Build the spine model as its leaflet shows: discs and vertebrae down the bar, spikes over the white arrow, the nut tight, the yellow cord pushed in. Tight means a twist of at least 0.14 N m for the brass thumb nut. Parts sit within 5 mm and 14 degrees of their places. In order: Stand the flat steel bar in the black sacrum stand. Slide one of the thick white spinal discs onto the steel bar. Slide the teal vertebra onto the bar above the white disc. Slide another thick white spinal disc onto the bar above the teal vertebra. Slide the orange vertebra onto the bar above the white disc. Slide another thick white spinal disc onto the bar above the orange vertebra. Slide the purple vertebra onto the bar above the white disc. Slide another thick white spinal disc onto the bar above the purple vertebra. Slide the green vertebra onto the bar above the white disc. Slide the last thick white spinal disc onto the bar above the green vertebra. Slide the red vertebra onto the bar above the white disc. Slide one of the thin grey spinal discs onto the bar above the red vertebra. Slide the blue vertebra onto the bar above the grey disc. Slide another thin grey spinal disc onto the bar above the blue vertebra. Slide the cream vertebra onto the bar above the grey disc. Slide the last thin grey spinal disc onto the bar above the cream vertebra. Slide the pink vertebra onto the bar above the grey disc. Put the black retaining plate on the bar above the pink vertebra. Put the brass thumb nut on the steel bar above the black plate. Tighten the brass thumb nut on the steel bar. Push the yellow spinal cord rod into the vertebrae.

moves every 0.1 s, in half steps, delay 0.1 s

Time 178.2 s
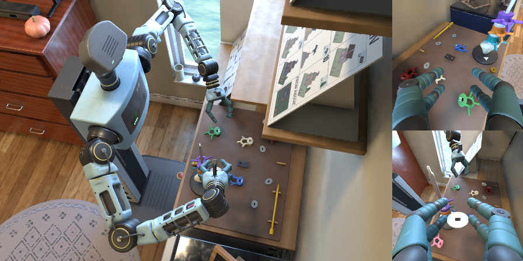C560 R489786380498561579600499503034t519475631i519525631m481528631r481473632e421779319 L500832456521564426404501473049t519533631i519467631m481467631r481533631e451767556

R452410531502476499500m500486496
R464436522502482499500m500485496r500514496
R478464512
R489484505502494501500m500485496r500515496
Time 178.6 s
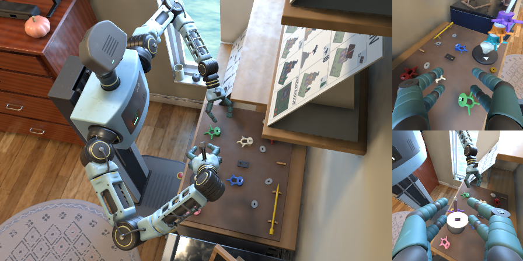C560 R481772386487561578599499517034t519475631i519525631m481527631r481472632e426776320 L500832456521564426404501473049t519533631i519467631m481467631r481533631e451767556

R496494501m500484496
Rr500516496
Rm500483496
Rm500483495r500517495
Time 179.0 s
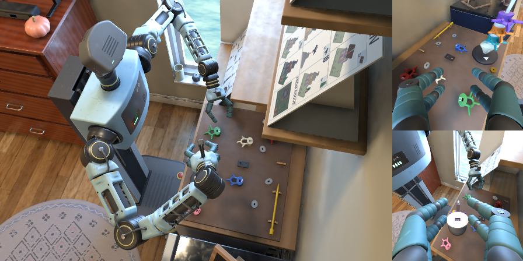C560 R481771386486560579598500518034t519475631i519525631m481527631r481473631e426776320 L500831456521564426404501473049t519533631i519467631m481467631r481533631e451767556

R497500503
R495500514m500482495r500518495
R493502529
R492506548m500481495r500519495
R489508561
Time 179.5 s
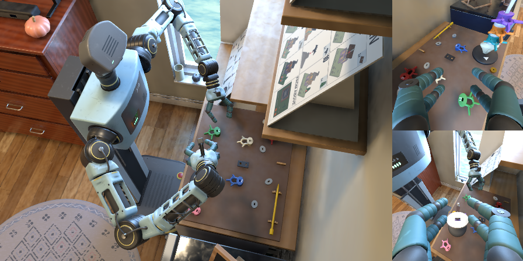C560 R480771389486560579598500518034t519475631i519525631m481527631r481473631e427776321 L500831456521564426404501473049t519533631i519467631m481467631r481533631e451767556

R490506556499500498500r500520494
R490504542m500480494
R493502522
Rm500479494r500521494
